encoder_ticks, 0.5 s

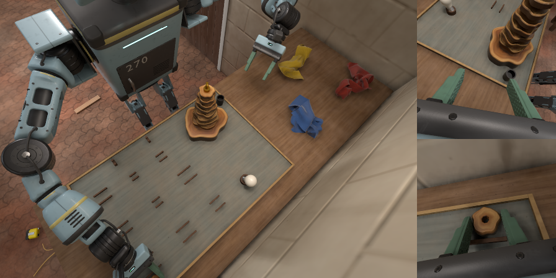R joints 102 45 -116 55 -88 12 15, 737 -445 29, 80 6 -60, 8 -100 0, 47. L joints 129 83 -107 117 -54 60 -48, 418 291 204, 19 -68 -71, -96 -27 0, 70. Torso joints 475. Base. Camera 706 -228 794, -29 29 -91, 64 76 4
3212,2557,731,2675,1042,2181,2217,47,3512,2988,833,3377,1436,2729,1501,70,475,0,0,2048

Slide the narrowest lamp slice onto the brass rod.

3260,2581,712,2732,991,2202,2274,37,3512,2989,833,3378,1436,2729,1501,70,475,0,0,2048
